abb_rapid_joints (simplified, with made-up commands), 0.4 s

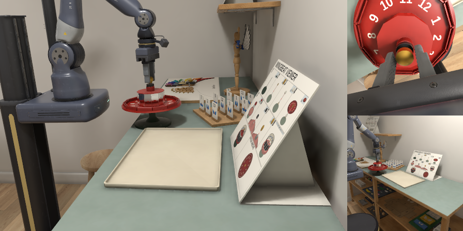R joints 1 18 112 0 50 -166, 384 -5 185, 0 0 -100, -25 -97 0, 33. Torso joints 585. Base. Camera 627 -1249 398, -12 95 -28, 99 11 -5
MoveAbsJ [0.9,17.8,111.6,-0.3,50.5,-166.5], v10, fine, tool0;
g_MoveTo 33.2;
Set_torso [584.5];
Set_base [0.0,0.0,0.0];

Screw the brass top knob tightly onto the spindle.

MoveAbsJ [0.8,17.8,111.6,-0.3,50.5,-166.5], v10, fine, tool0;
g_MoveTo 0.2;
Set_base [-0.1,-0.1,0.0];
